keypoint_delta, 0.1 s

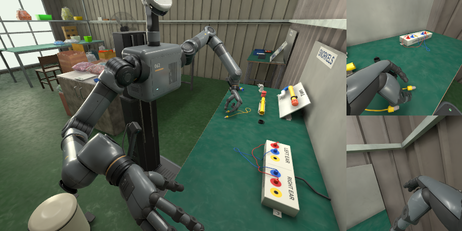R 21 317 180, 85 52 -3, 16 -32 -93, 96, tips 17 -13 122, 29 106 123, 6 107 125, -18 107 121. L 366 508 928, -54 79 -28, -63 -16 76, 14, tips 17 -25 123, 25 -67 125, 6 -44 74, -13 -40 67. Base. Camera 559, 0 51 86, 100 0 0

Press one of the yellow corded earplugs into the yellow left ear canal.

R500500500t500500500 L500509509497499501504501495t500499500i500500500r500500500 B500500500
